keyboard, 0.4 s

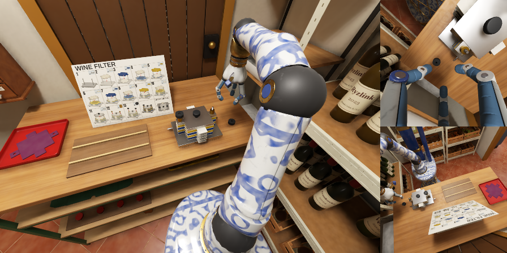R 172 410 542, -1 100 -1, -53 1 85, 53, tips 0 -35 147, 30 17 147, -30 17 146. Base. Camera 594, 0 74 67, 100 0 0

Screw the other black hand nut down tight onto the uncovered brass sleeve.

> d37 f72 w9 q43
